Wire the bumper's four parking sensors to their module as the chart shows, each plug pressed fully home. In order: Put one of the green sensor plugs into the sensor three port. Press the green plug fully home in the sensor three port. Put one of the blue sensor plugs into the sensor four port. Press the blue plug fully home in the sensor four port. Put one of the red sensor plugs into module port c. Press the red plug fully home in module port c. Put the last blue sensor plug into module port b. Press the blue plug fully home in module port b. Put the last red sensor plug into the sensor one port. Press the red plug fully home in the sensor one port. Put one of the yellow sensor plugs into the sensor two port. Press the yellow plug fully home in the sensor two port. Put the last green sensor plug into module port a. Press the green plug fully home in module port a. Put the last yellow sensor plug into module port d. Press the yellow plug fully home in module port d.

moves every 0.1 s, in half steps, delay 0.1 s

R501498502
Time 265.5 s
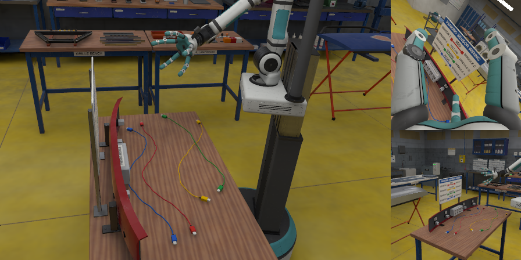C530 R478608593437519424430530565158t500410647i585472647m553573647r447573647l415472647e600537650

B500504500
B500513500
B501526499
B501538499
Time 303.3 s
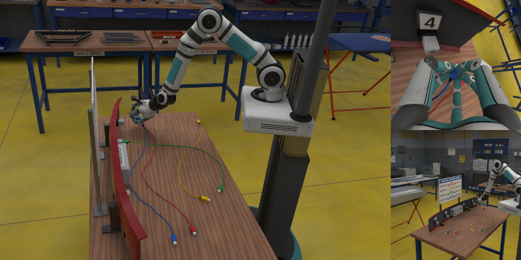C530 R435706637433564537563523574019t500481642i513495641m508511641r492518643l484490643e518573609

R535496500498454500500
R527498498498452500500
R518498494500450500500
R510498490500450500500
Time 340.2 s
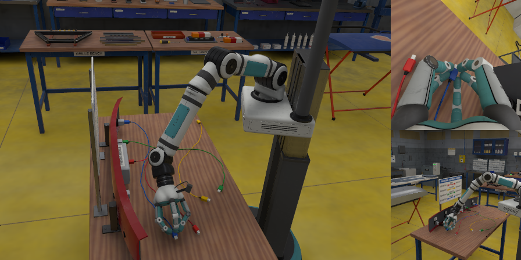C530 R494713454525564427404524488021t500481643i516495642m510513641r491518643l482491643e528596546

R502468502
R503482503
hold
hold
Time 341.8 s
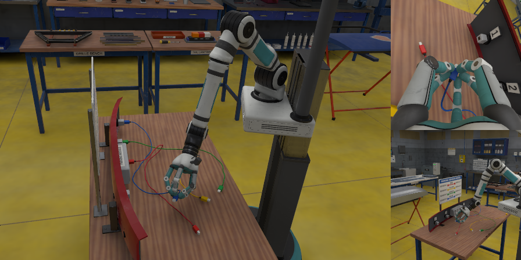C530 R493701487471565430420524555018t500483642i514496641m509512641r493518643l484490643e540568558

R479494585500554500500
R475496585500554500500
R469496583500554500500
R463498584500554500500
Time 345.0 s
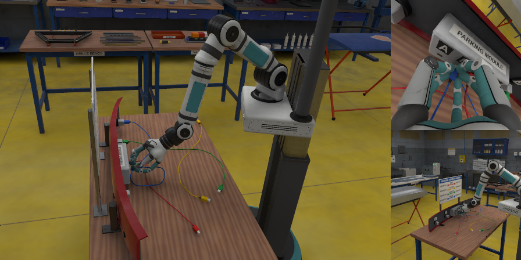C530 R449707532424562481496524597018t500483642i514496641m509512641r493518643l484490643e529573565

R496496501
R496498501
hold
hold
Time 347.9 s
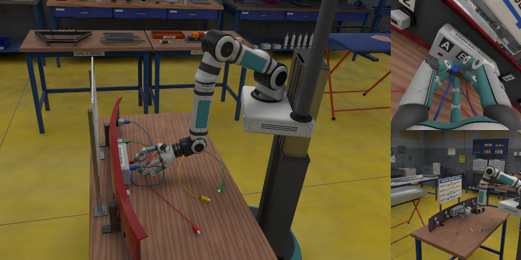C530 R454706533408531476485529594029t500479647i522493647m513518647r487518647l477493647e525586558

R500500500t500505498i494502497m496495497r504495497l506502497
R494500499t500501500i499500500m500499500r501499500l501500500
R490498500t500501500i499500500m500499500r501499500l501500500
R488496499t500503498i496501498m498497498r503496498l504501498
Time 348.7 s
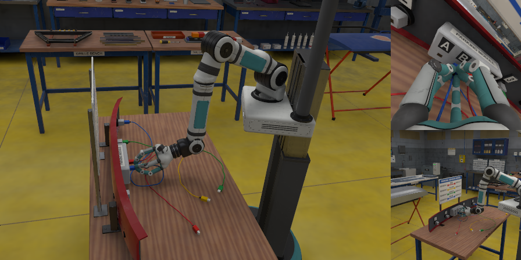C530 R452707533409533476486529595009t500488642i510497642m506509641r492512643l486494643e524586558

R471488493t500501500
R467486491
hold
Ri498501499r503495498l506503498
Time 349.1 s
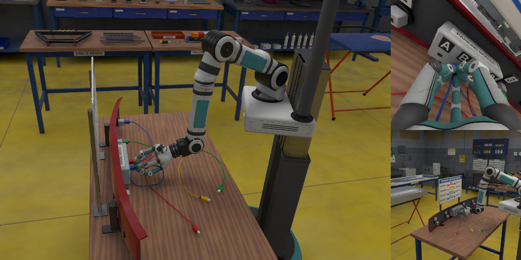C530 R452707533409534476486528595009t500488643i510497642m506509642r492512643l485494643e524586559

Ri499500500m500499500r503495499l505503499
Rt500499500i501500500m501500500r502496499l504502499
Rt500499501i501500500m501501501r502497500l503502500
R479488495t500493504i507498504m505506504r497504504l497500504
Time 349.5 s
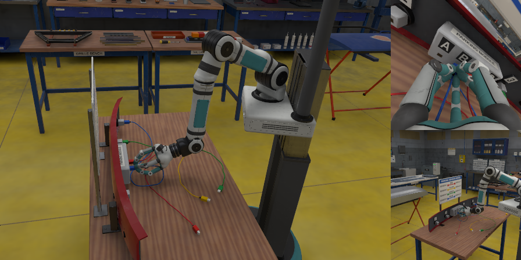C530 R452707533409534476486528595010t500488643i511496643m506510642r491512643l484494643e524586559

R492490498i507498504l497499504
R496492499t500495502r498505504l497499504
Rr499504503l499498503
Rr499504503
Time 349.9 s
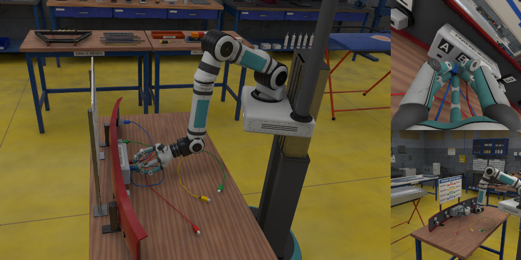C530 R452706533408532476486529595021t500481647i518494646m511515646r488515646l481496646e524586558

R500498502500500500500l499497502
Rr500502501
Rr501500499
Rr501498498
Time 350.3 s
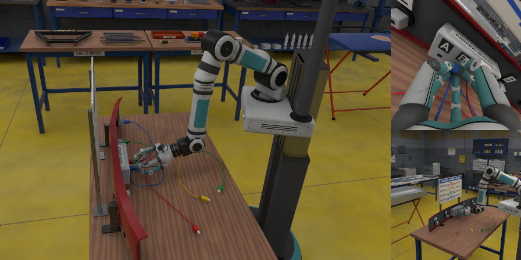C530 R452706533409533476486529595023t500481646i518494646m511515646r488518648l482494648e524585558

hold
R504494501t500498500i502499500m502502500r499500499l497497500
R516484502501500496500t500494500i506498500m504505500r497504500l493496500
R526472502502500492500t500491500i509497500m506507500r495507500l491497499
R527462500503502488500t500489500i511497500m507509500r493509500l490498499
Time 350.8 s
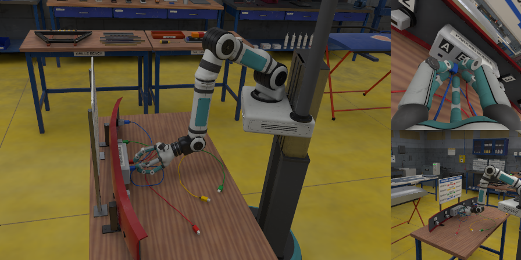C530 R455703533410535476486529595032t500476646i523493646m514519646r486519646l476491647e527581559

R522458495503500484500t500491500i509497500m505508500l492499499
R519456488504494482500t500495500m503505501r496505500
R524456483504484482500
R539460472505468487500
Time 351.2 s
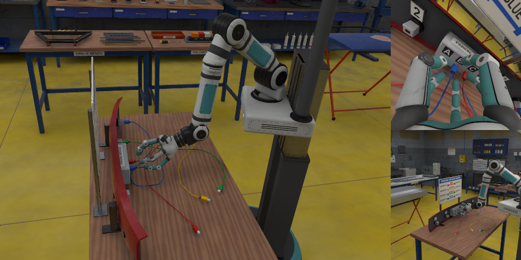C530 R459696530415545475487528595049t500467646i531490646m519526646r481526646l469490646e533571562

R553468467505456489500
R558480462504448493500
R556486459503444495500
R553490456503442495500
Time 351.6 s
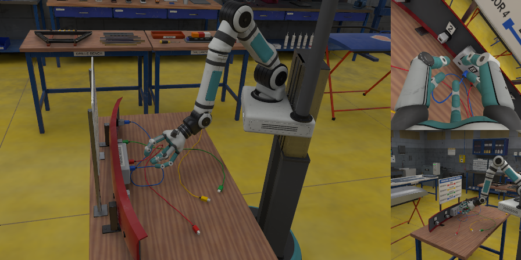C530 R470691522430552451458526587050t500467646i532490646m519527647r480527646l468490646e539561569

R551492456503440495500
R549494454503440497500
R548496451505440497500
R546498451505442497500
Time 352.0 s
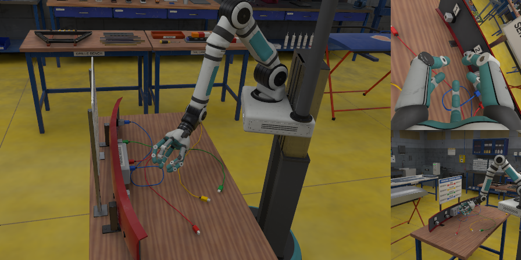C530 R481689511458556429426525563050t500467646i532490646m519527647r480527646l468490646e539559574

R546500451505442497500
R547504447504440499500
R545506445504440499500
R546510441504442499500
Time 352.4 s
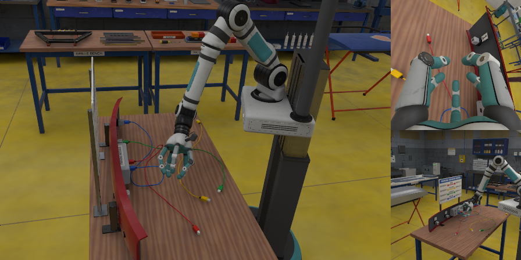C530 R491690500491560420407523528050t500467646i532490646m519527647r480527646l468490646e537561573

R548514439504442499500
R552520434504444499500
R555528430506448501500
R558542425504458501500
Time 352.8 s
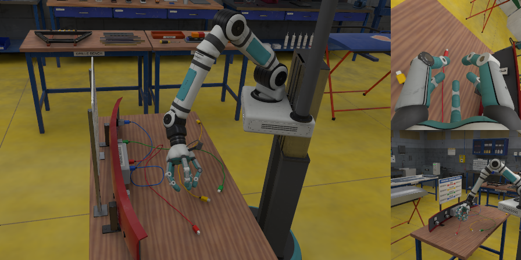C530 R502694486524563426403523489050t500467646i532490646m519527647r480527646l468490646e533568566

R557552431502470500500
R544550448
R529536470
R515520489
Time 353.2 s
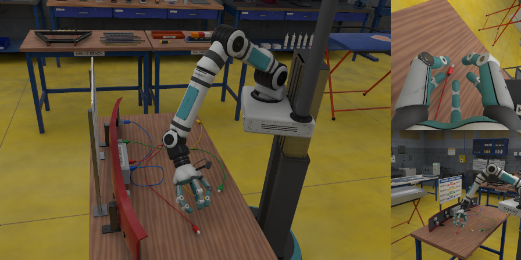C530 R513705472537564433407523472050t500467646i532490646m519527647r480527646l468490646e533579554

R507508497
hold
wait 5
R500498502
hold
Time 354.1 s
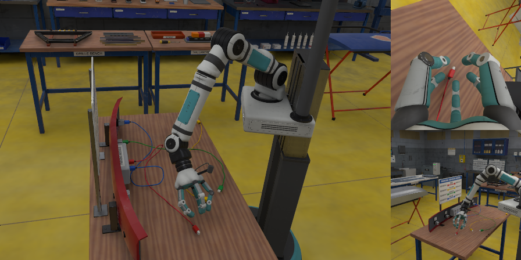C530 R514707471536564432407523472050t500467646i532490646m519527647r480527646l468490646e533581552

hold
R507502497499500504500m499499499
R512508494500500508500t500504500i497501500m497496499r502497500l503501500
R514514491502502517500t500505500i496501500m497496500r503496500l504501500
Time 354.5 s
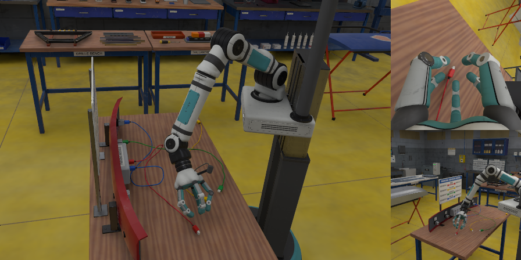C530 R514708471535565432406522472049t500467646i532490646m519526647r480527646l468490646e533582551

R517516489502504527500i496501500
R516514491502504535500t500501500i499500500m500499500r501499500l501500500
R513512495504504538500t500504499i495502498m497495498r503496498l505502498
R511510496504506538500t500501500i499500500m500499500r501499500l501500500
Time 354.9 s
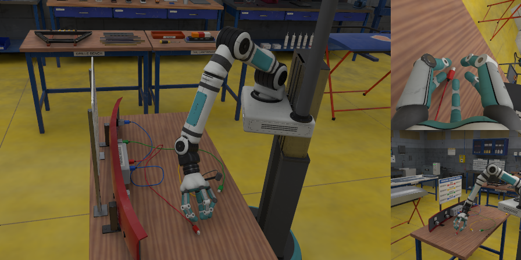C530 R517712468519572433403502474041t500472646i528491646m516523647r483523646l472491646e540578548

R511512496504506538500i499500500m499499500r501499500l501500500
R509514498502504537500t500503499i495502499m497496499r503496499l504502499
R508518500503504531500t500499501i500500501m500501501r500500501l501500501
R506520501502504519500m501502501l500500501
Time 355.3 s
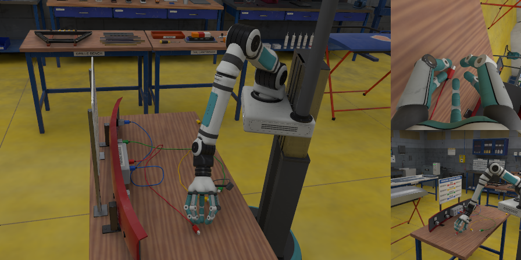C530 R518714467499575434405479477036t500474646i526491646m515520646r485521646l474491646e545576545

R502518500500502508500t500498501m502503501
R500512502i501500500r499501500
R500504500
R498502500
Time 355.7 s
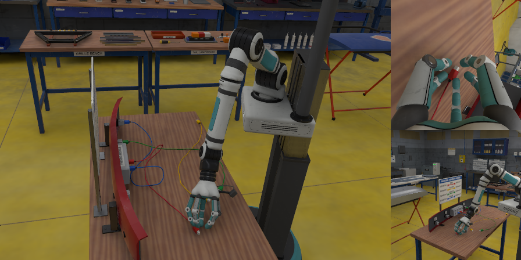C530 R518718467492576435407471479037t500473647i526491647m516522647r486522646l474492647e547578542

R495500497
R491500494r496501501
R489500493503500497500
R489500495505500489500r495501502
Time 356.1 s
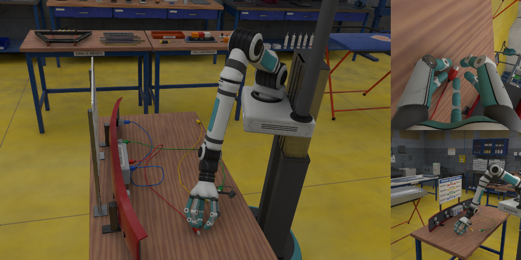C530 R517719466491575435407471479037t500473647i526492646m516522647r487521645l474492647e546579542

R489500495507500485500
R489500495510500484500r495500502
R489498495508500481500r496500501
R490498498506498473500
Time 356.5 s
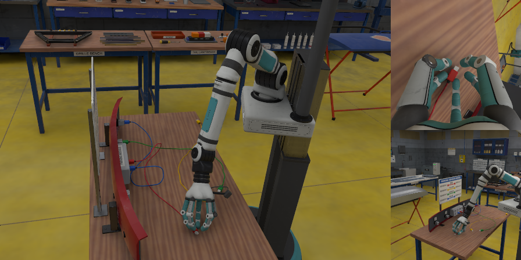C530 R514719465499579439405481477039t500473647i526492646m516522647r484523647l474492647e544580543

R492500500502496466500r498499500
R491502504497496460500r501499499
R492500506491496457500t500502500i499500500m499498500r503497499l502501500
R492500508484496462500t500503499i497501499m498497499r505496498l503501499
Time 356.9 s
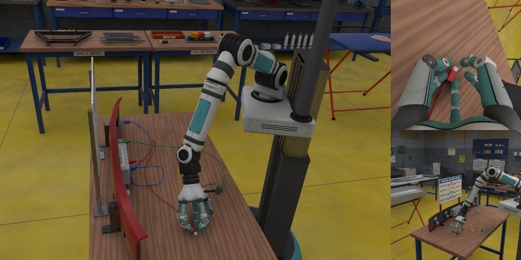C530 R512720464519578440403504475040t500473647i526492646m516522647r481523647l474491647e537585544

R494500507480498469500t500506497i493502497m495493496r506493496l508503496
R499500506486500480500t500501500i499500500m499500500r501499500l500501500
Rt500499501m501501501l499501501
R504498501m502503502l497501502
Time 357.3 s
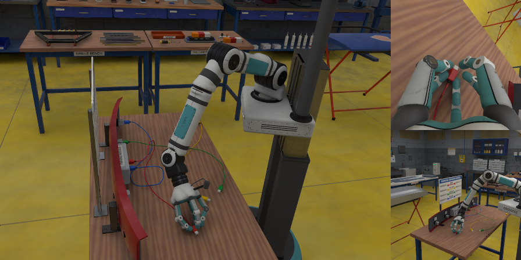C530 R511720465537565433407523472030t500477645i522493645m513518645r487520645l478491645e529594547

R502498500t500501501i501500501m500500501
R502496500t500505500i497501501m498496500r499500500l499501500
R502494500t500506500m497496500
R502490500t500506500i495502500m497496500
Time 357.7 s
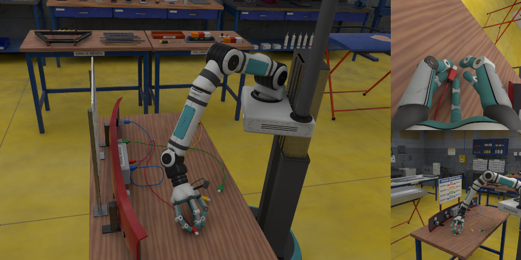C530 R511719465537564433407524472032t500477647i524492647m514519647r486521647l476491647e529594547

R502486502t500505500i494502500m497496500
R502478502t500506500i494502500m497496500
R502468502t500506500i494502500m497495500
R502460502t500506500i494502500m497495500
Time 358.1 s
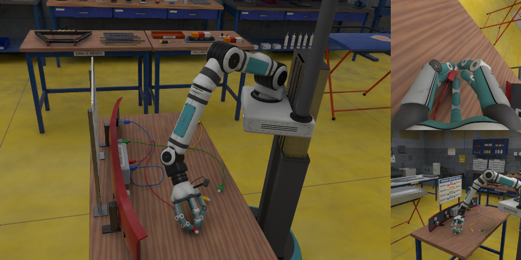C530 R511717465537564433407524472024t500484647i518494647m510514647r485522647l475492647e530592547

R503458503t500506500i494502500m496495500
R502462500t500506500i494502500m496495500
R502470500t500506499i493502499m496495499
R502482500t500505499i491502501m495493502
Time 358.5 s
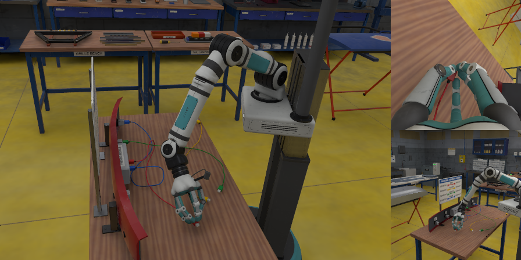C530 R511709465537564433407524472015t500491648i512496648m507510648r485522647l475492647e532586549

Rt500504498i491502499m496493500r501497499l504501499
Rt500505497i492502494m497494495r503495498l506502498
Rt500506497i490502492m497493492r504494498l507503498
Ri491502493m499494493
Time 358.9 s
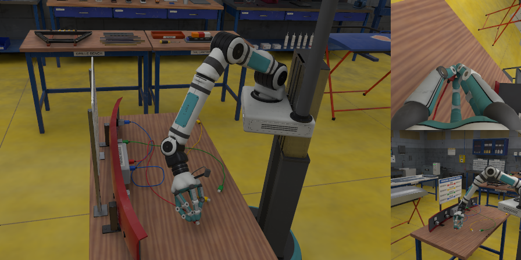C530 R511707465537564433407524472010t500493647i511498651m502507650r486521646l477492647e532584550

R502496502
R500496502500506500500i491500495m499493496
R498492500500518500500t500503498l503503498
R497490495500534502500i492500495
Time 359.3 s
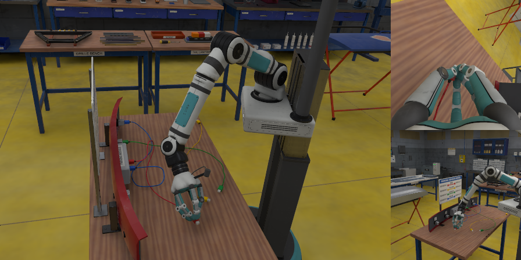C530 R511707465536564432407524473008t500496646i511500649m502508647r489520646l479491646e532584550

R494488492500546502500
R494488492500552500500
R493488494500554500500m499493497
R493490494500552500500i492501496
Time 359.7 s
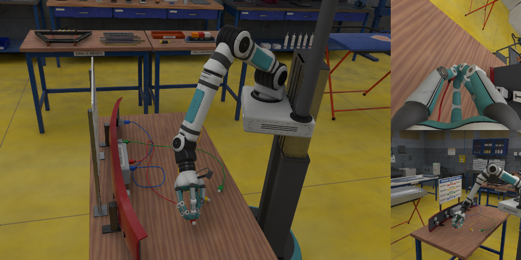C530 R509705463513564425403524503008t500496646i511500648m502508647r489520646l480491646e538578550

R494492492500550500500
R494494492500548500500
R495494493500546502500t500502498
R495492493500544502500
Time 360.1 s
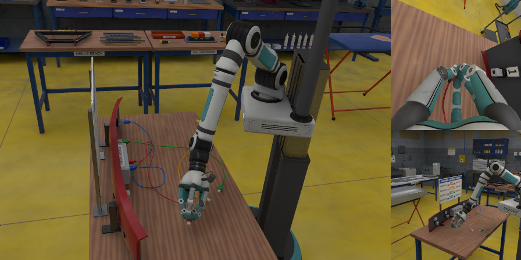C530 R506704461485565425411524538008t500496646i512500648m502508647r489520646l480491646e545573547

R494492492500542500500i493501496
R492492492500542500500m499494497
R492494492500542500500
R492496492500542500500
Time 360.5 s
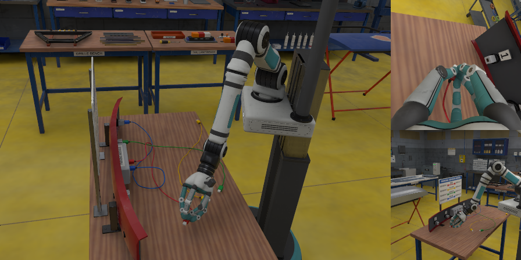C530 R504703460463565433427524564008t500495645i511500648m502508647r489520646l480491646e552572543

R492496492500540500500
R490496492500540500500
R488496491500540500500
R484498490500542500500
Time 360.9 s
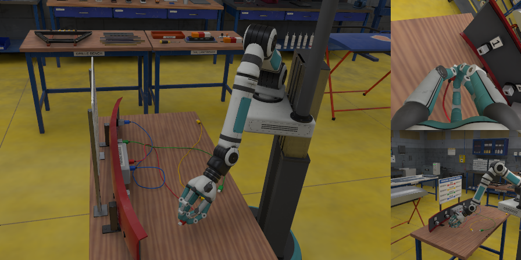C530 R501702458445565447448524582008t500495645i512500648m502508647r489520646l480491646e558574539

R480498487500544500500
R476498487500544500500
R465502484500544500500
R449504480500542500500
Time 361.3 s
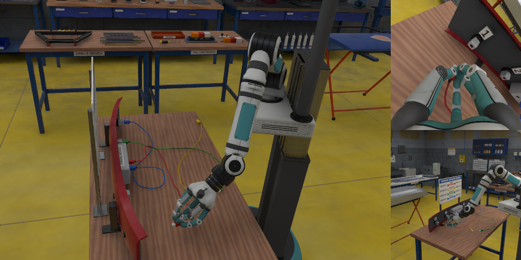C530 R497702455432565466476524594008t500495645i512500648m502508647r489520646l480491646e562579533

R447508482500528500500i494501497
R454508486500512500500
R467504493
R478500497
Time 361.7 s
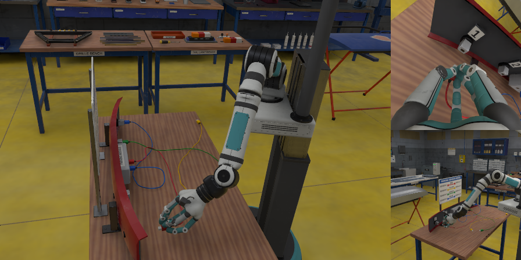C530 R486704451427565481496523597008t500495645i512500648m502508647r489520646l480491646e559589529

R490498500
R498500502
hold
hold
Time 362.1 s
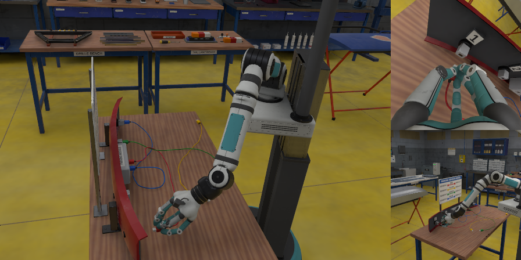C530 R483704450427565481496523597008t500495645i512500648m502508647r489520646l480491646e557591529

hold
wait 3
R494498501500500502500
R484500498501502504500
R477502495502504509500
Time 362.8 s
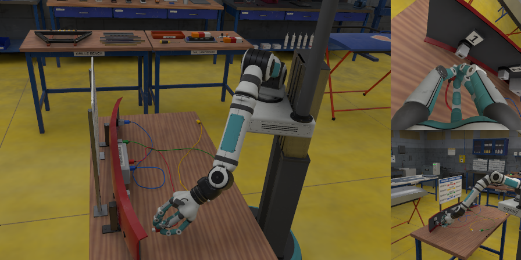C530 R482705450426565481496523597008t500495645i512500648m502508647r489520646l480491646e557591528

R473502494502504511500
R476500497500502508500i495502497
R482498498
R488498499
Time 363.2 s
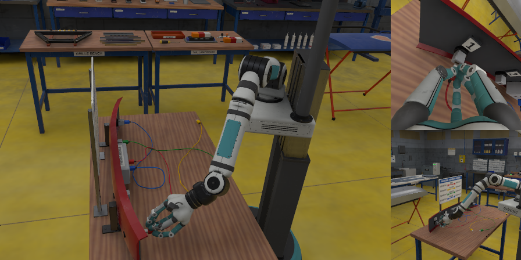C530 R476705449422560484497522597008t500495645i512500648m502508647r489520646l480491646e555597527

R492498500t500502499
R494496501
R494496499
R494496499
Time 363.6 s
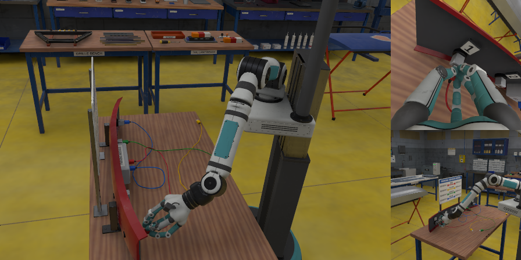C530 R474705448422560484497522597008t500495645i512500648m501508647r489520646l480492646e554598527

R494498501
hold
hold
hold
